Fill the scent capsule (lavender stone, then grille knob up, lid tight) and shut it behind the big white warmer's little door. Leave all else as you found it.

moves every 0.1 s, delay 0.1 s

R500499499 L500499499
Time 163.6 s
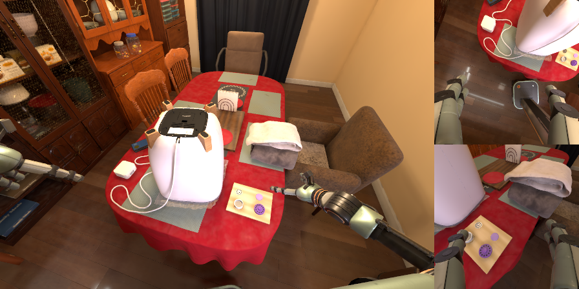C545 R577651346476563573594497534126t500425646i512574647m488574647e629592237 L400582306504597525600495503126t500575645i512426647m488426647e362546224

R500497499 L500497499e500498500
R500490499e500491500 L500490498e500492500
R501482499e501482501 L500482499e500483500
R501475498e503474502 L500476499e500474498
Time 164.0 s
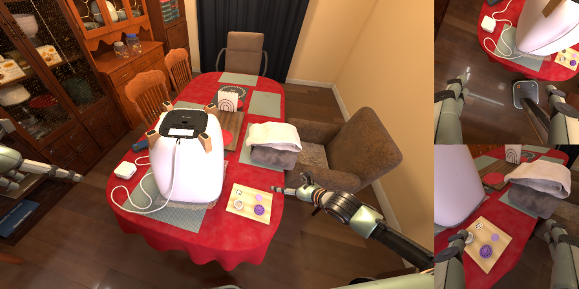C545 R577651346476563573594497534126t500425646i512574647m488574647e629591237 L400582306504597525600495503126t500575645i512426647m488426647e362546223

R501471498e505468504 L501471499e501467497
R500471499e504470503 L501471498e501468497
R500475499e501476501 L501475498e500475499
R500477499e500478500 L500477499e500478500
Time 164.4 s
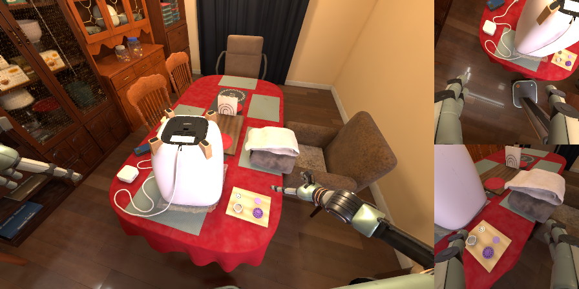C545 R577650346475563573594497534126t500425646i512574647m488574647e630589238 L400581306504597526600495503126t500575645i512426647m488426647e362543223

R500480499e497483497 L500480500e499484502
R500487499e494491495 L500487499e499492504
R500494499e496498496 L501494499e499499503
hold
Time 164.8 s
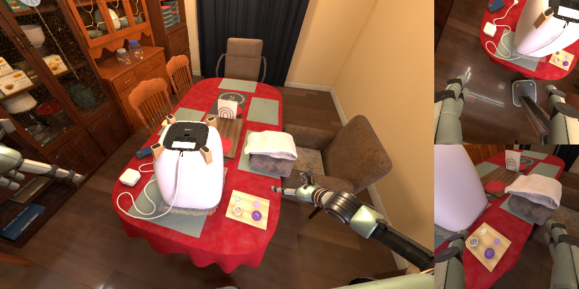C545 R577651346475563573594497534126t500425646i512574647m488574647e629592237 L400582306504597525600495503126t500575645i512426647m488426647e362546223

hold
hold
hold
R502498502501501499500
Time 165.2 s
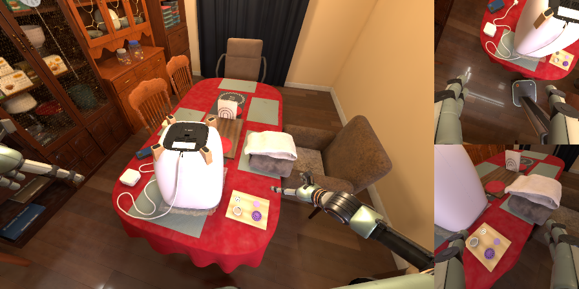C545 R577651346475563573594497534126t500425646i512574647m488574647e629592236 L400582307504597525600495503126t500575645i512426647m488426647e362546224

R505497506501503498500
R509495513502506496500
R513494519502509495500
R516492525502513493500
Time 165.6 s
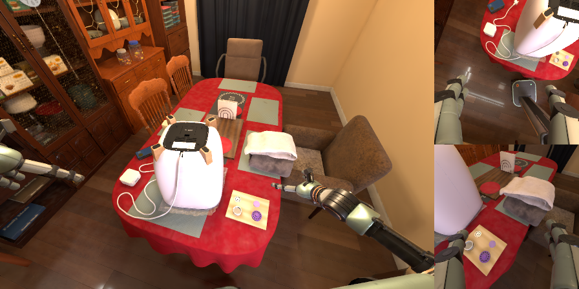C545 R580650351483563576596492528126t500425646i512574647m488574647e627595237 L400582307504597525600495503126t500575645i512426647m488426647e362546224

R517489528502515493500
R516487530502516493500
R513486529501517494500
R507485526500518495500
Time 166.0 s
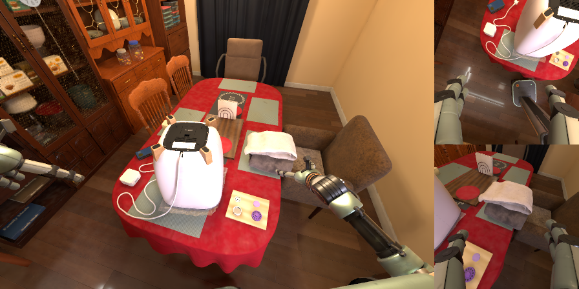C545 R587646363505562579598483507126t500425646i512574647m488574647e615610241 L400582307504597525600495503126t500575645i512426647m488426647e362546224

R502482524498519497500 L500499498
R496480522497518499500
R489477520496518500500
R481475516494517502500
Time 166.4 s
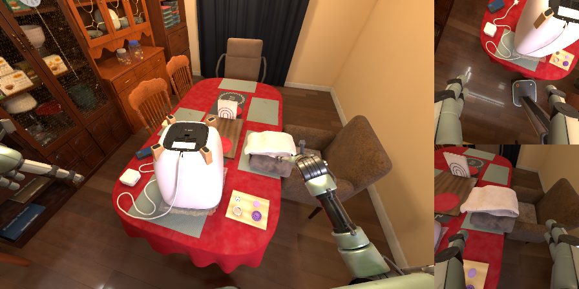C545 R587638374529565571596479480126t500425646i512574647m488574647e589625259 L400582306504597525600495503126t500575645i512426647m488426647e362546223

R474471513493516504500
R468468509492514505500
R464466505492512505500
R462466502492510506500
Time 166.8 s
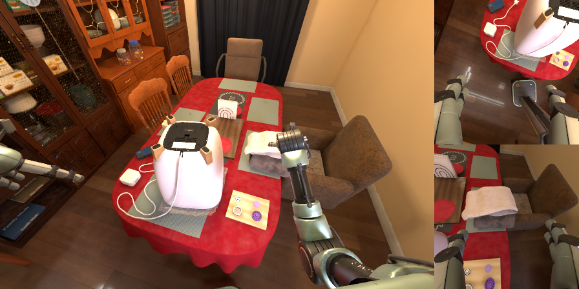C545 R575625378537574556591482463126t500425646i512574647m488574647e563624278 L400582306504597525600495503126t500575645i512426647m488426647e362546223

R463467499493508506500
R467469497494506505500
R474475496495505504500
R482481496496503503500
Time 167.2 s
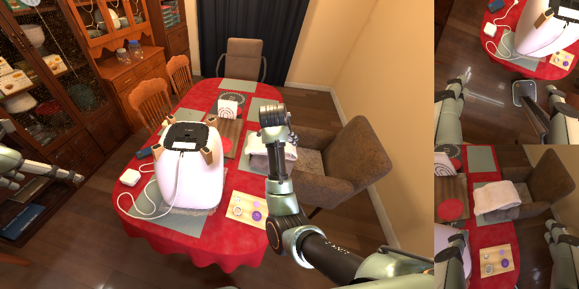C545 R562614377537581546589485456126t500425646i512574647m488574647e550618287 L400582306504597525600495503126t500575645i512426647m488426647e362546223

R490488497497502502500
R496495498
R500498499500500501500
hold
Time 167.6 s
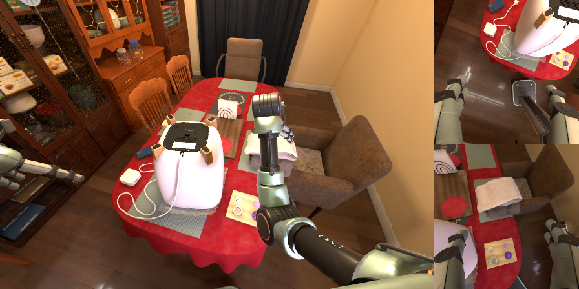C545 R557610377536583543588485454126t500425646i512574647m488574647e543613291 L400582306504597525600495503126t500575645i512426647m488426647e362546223

hold
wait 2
R502499498
R503499498
hold
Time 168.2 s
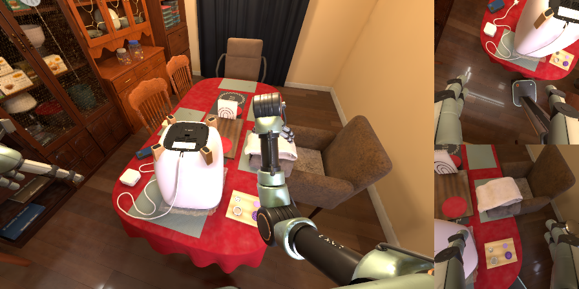C545 R557610377535583543588486454126t500425646i512574647m488574647e543613291 L400582306504597525600495503126t500575645i512426647m488426647e362546223

hold
hold
hold
B501500504
B503502515
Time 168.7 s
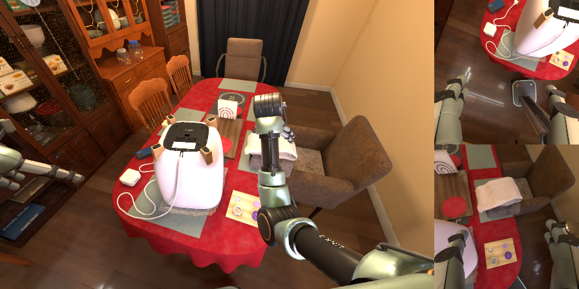C545 R557610377535583543588486454126t500425646i512574647m488574647e543613291 L400582306504597525600495503126t500575645i512426647m488426647e362546223

B506503532
B508505548
B510506560
B512508567
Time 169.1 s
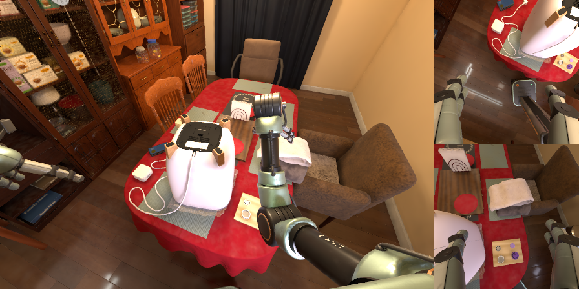C545 R557610377535583543588486454126t500425646i512574647m488574647e543613291 L400582306504597525600495503126t500575645i512426647m488426647e361546223

B513508570
B512508570
B510506561
B509505551
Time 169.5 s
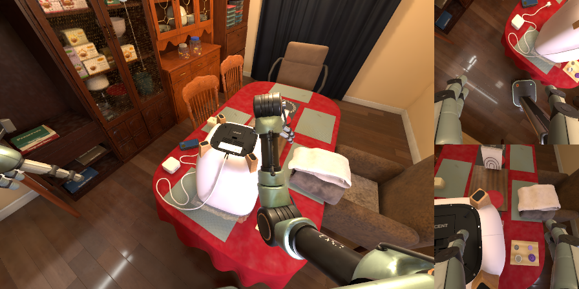C545 R557610376536583543588486454126t500425646i512574647m488574647e546613289 L400582306504597525600495503126t500575645i512426647m488426647e363546225

B506504537
B503502520
hold
hold
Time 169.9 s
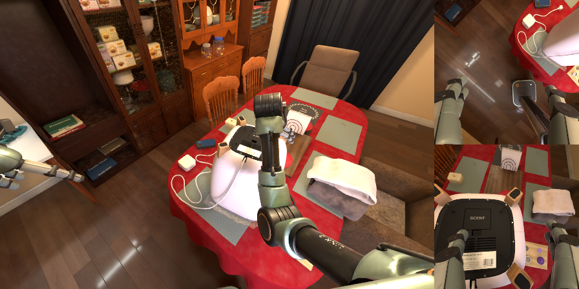C545 R558610376536583543588486454126t500425646i512574647m488574647e544613291 L400582306504597525600495503126t500575645i512426647m488426647e363546223

hold
hold
hold
hold
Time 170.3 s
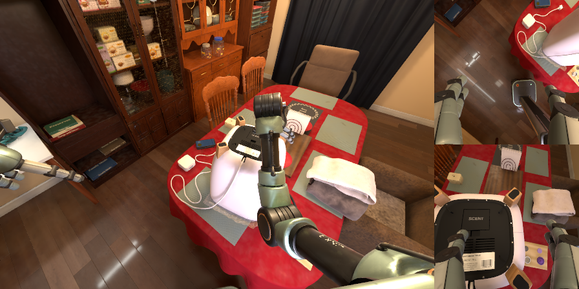C545 R557610377535583543588486454126t500425646i512574647m488574647e543613291 L400582306504597525600495503126t500575645i512426647m488426647e362546223

hold
hold
hold
hold
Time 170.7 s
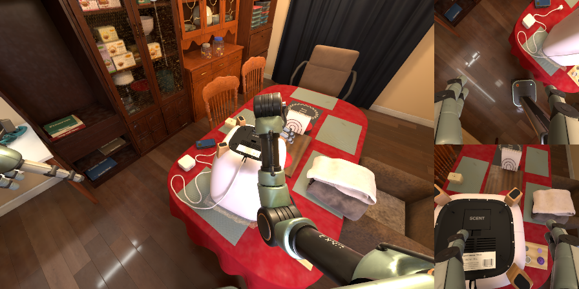C545 R557610377535583543588486454126t500425646i512574647m488574647e544613291 L400582306504597525600495503126t500575645i512426647m488426647e362546223

hold
hold
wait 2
R502507499498500501500
R502515500496501502500
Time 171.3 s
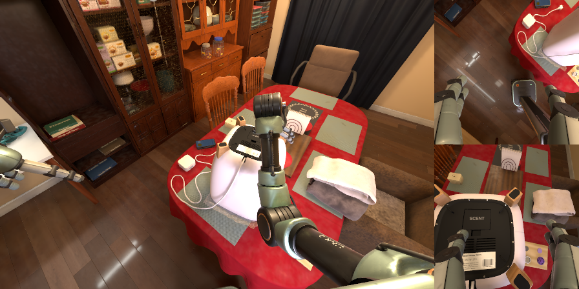C545 R557611377535584542588486455126t500425646i512574647m488574647e544614291 L400582306504597525600495503126t500575645i512426647m488426647e362546223

R503522501494501503500
R504525501493502504500
R503523501494501504500
R502520500495501503500
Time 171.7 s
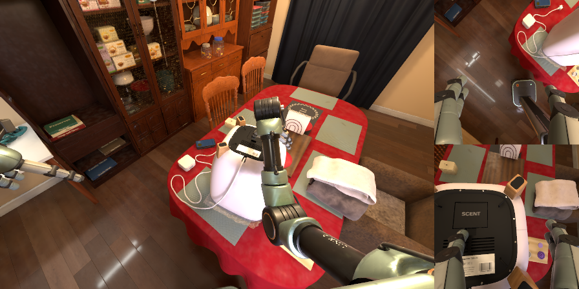C545 R558620377532588534588486454126t500425646i512574647m488574647e547614292 L400582306504597525600495503126t500575645i512426647m488426647e362546223

R502515500
R502510500
R502508500
R502507500
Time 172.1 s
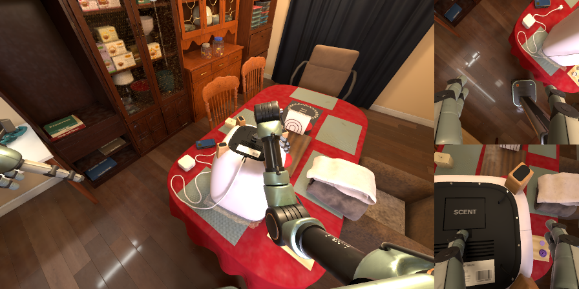C545 R558626378531590532587486453126t500425645i512574647m488574647e549614292 L400582306504597525600495503126t500575645i512426647m488426647e362546223

R503504501
R503502502
R503499503
R503496503
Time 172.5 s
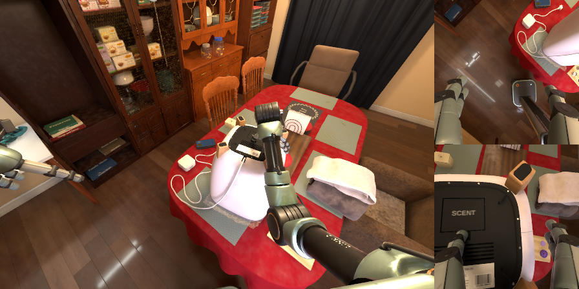C545 R559627379530590532588487454126t500424645i512574647m488574647e550615292 L400582306504597525600495503126t500575645i512426647m488426647e362546224

R504494503
R504491503
R504488503
R504486504t500501501
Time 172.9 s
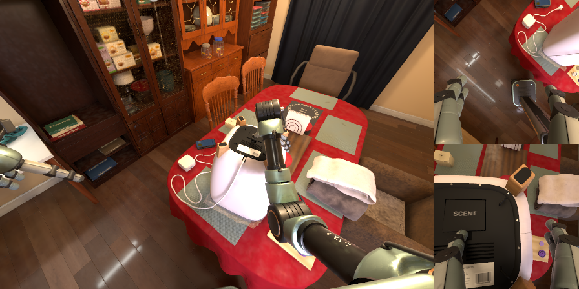C545 R559624380530590531588486455126t500424645i512574647m488574647e551613294 L400582306504597525600495503126t500575645i512426647m488426647e362546224

R505485506
R506485508
R509484512t500502500
R511486515
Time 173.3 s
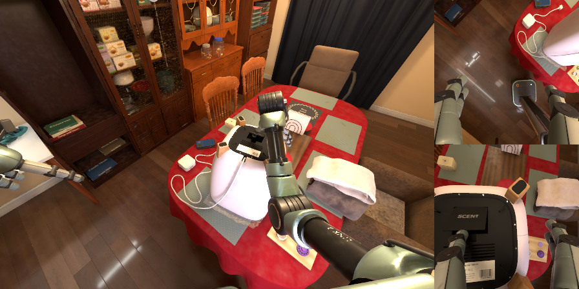C545 R560618382530590532588486455126t500425646i512574647m488574647e552611298 L400582306504597525600495503126t500575645i512426647m488426647e362546224

R511489517t500501500
R510493516t500499500
R510496515
R509499513
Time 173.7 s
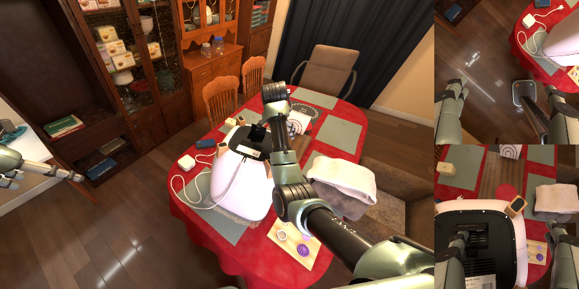C545 R565615389531590531588486454126t500425646i512574647m488574647e555604303 L400582306504597525600495503126t500575645i512426647m488426647e362546223

R507500509
R504499504501500500500
R497495491503499499500
R491491479505499498500
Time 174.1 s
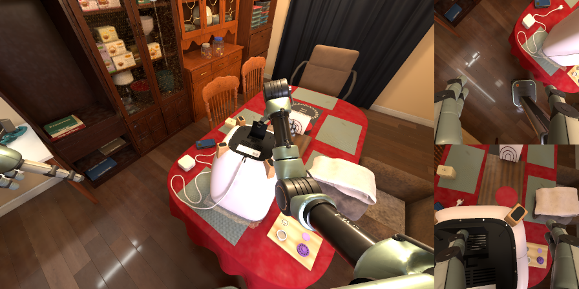C545 R565615391531589533588486454126t500425646i512574647m488574647e555604304 L400582306504597525600495503126t500575645i512426647m488426647e362546223

R489489475506499497500
R490490478505500498500
R495494487502500499500
hold
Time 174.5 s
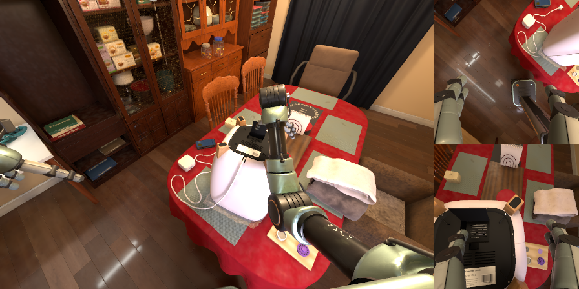C545 R561611383534586539588487454126t500425646i512574647m488574647e551609299 L400582306504597525600495503126t500575645i512426647m488426647e362546224

hold
R502500500
hold
hold
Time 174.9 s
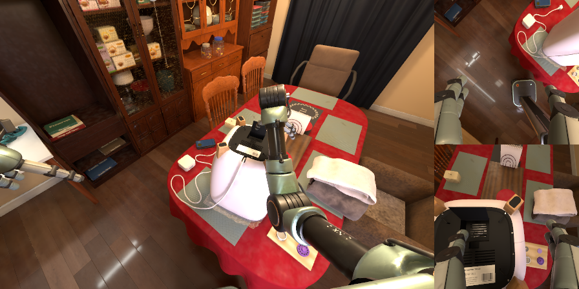C545 R561611383534586538588486454126t500425646i512574647m488574647e550609298 L400582306504597525600495503126t500575645i512426647m488426647e362546223

hold
hold
hold
hold
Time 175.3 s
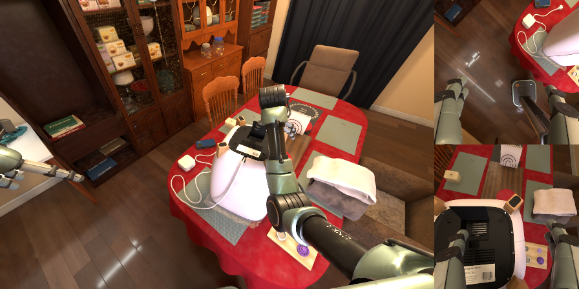C545 R561611383534586538588486454126t500425646i512574647m488574647e550609298 L400582306504597525600495503126t500575645i512426647m488426647e362546223

hold
hold
hold
R506500499500498500500t500504500i500496500m500496500
R512501500499496500500t500512500i500488500m500488500
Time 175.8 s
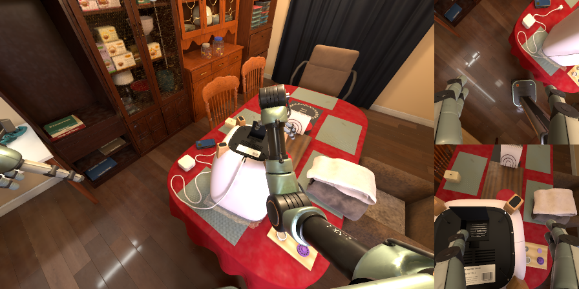C545 R561611383534586539588486454126t500425646i512574647m488574647e551609298 L400582306504597525600495503126t500575645i512426647m488426647e362546223

R521502500499493501500
R530503499498490501500t500510499i500489499m500489499
R540503496497486501500t500507499i500489499m500489499
R548503494497483501500t500506500i500489500m500489500
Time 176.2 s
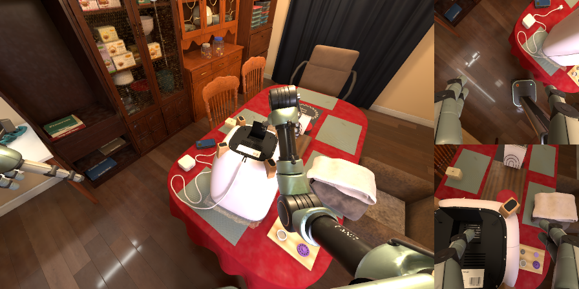C545 R571612383528587540593486466104t500438646i512559647m488559647e567610297 L400582306504597525600495503126t500575645i512426647m488426647e362546223

R548504489497483500500t500506500i500488500m500488500
R548506485497482499500t500506500i500487497m500487497
R545509479497482498500t500508500i500488493m500488493
R541513475497482496500t500508500i500487486m500487486
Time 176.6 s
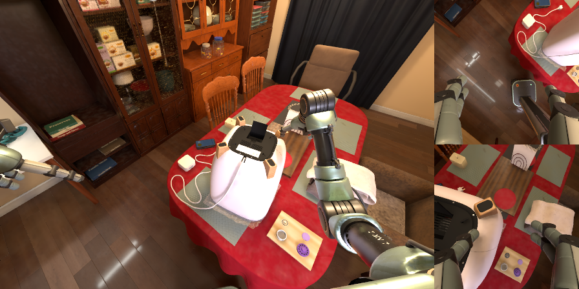C545 R590615379519589542598484491081t500446646i512544645m488544645e595608288 L400582306504597525600495503126t500575645i512426647m488426647e362546223

R535517473496483495500t500509498i500488487m500488487
R529521472496484494500t500509494i500496493m500496493
R525527470496484493500t500510491i500497496m500497496
R521531470496484492500t500510488i500498499m500498499
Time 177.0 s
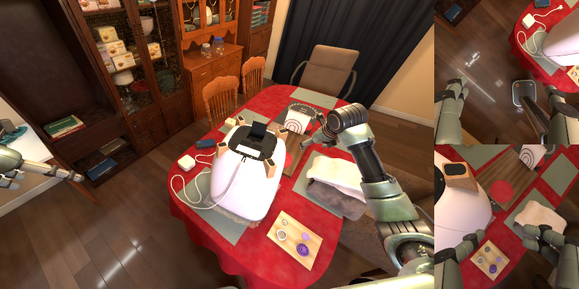C545 R604623368516590541596475516057t500457642i512532632m488532632e617600271 L400582306504597525600495503126t500575645i512426647m488426647e362546223

R517533470496484491500t500512493i500499499m500499499
R514536470496484491500t500511498i500492497m500492497
R511537471496484491500t500498501i500499500m500499500
R509537473496484491500t500498496
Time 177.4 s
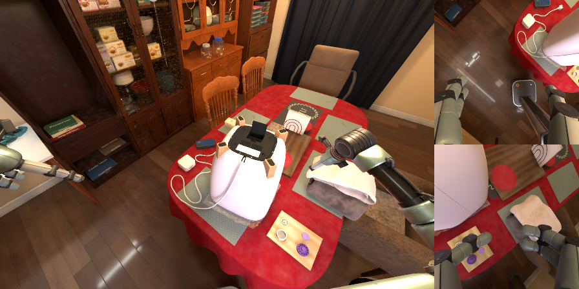C545 R611638356519590540585465539039t500471634i512527630m488527630e628591257 L400582306504597525600495503126t500575645i512426647m488426647e362546223

R507539474496484491500t500499495
R505540474495485492500t500501497i500500499m500500499
R504540475495485492500t500507499i500493498m500493498
R504540476495484492500t500501500i500501500m500501500
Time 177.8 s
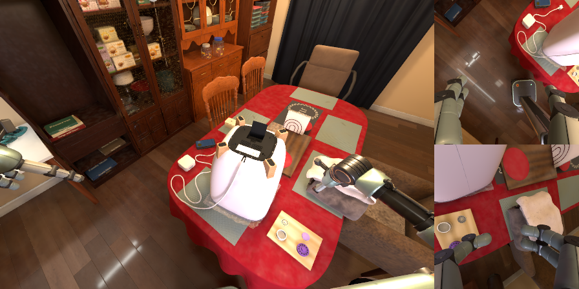C545 R613655345521590539569458559042t500469630i512528630m488528630e629591248 L400582306504597525600495503126t500575645i512426647m488426647e362546223

R503539477494485494500i500502501m500502501
R502540476492485495500
R501539478490485497500
R501537481489485498500
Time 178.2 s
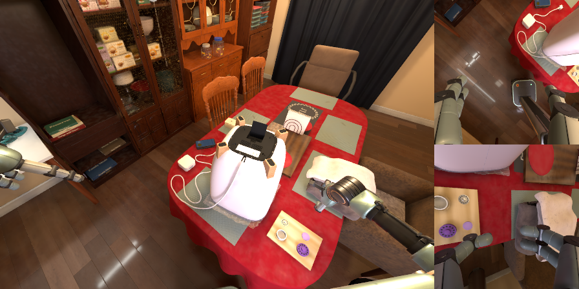C545 R615672336521592535550460577041t500470630i512528631m488528631e624600241 L400582306504597525600495503126t500575645i512426647m488426647e362546224

R500537482489485499500
R500536482489485500500
R499536482489485501500
R499536482489485502500
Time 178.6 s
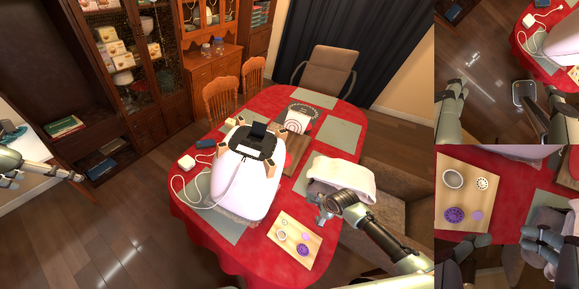C545 R615686329516596525533471590042t500470630i512529631m488529631e618606240 L400582306504597525600495503126t500575645i512426647m488426647e362546224

R499536483490485503500
R499536483491485503500
R498536484491485503500
R498535484491485503500
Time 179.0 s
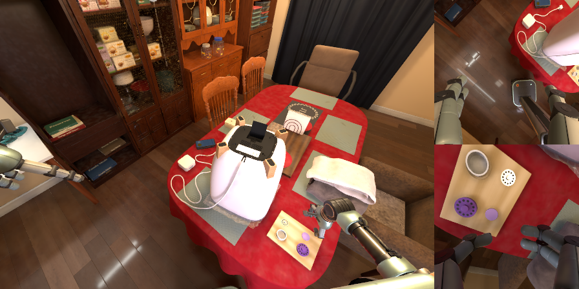C545 R614702322508599513513486598042t500470630i512529631m488529631e611613241 L400582306504597525600495503126t500575645i512426647m488426647e362546224

R499529487493487503500
R499524489494490503500
R499516492496493502500
R499511494497495502500
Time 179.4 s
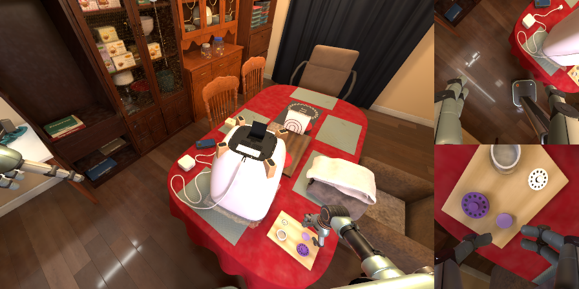C545 R613716316501600502494498600042t500470630i512529631m488529631e603619246 L400582306504597525600495503126t500575645i512426647m488426647e362546223

R500504497
hold
hold
hold
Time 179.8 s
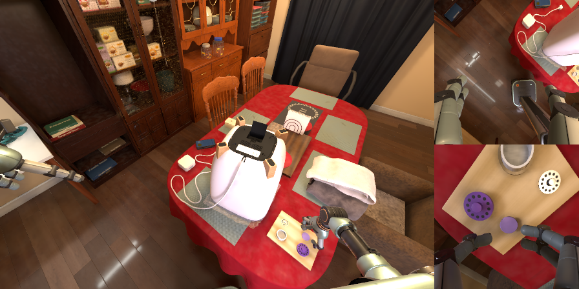C545 R613718315500600500491500600042t500470630i512529631m488529631e603619247 L400582306504597525600495503126t500575645i512426647m488426647e362546224

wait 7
R500504500
R500509501
R500516501
R500520502
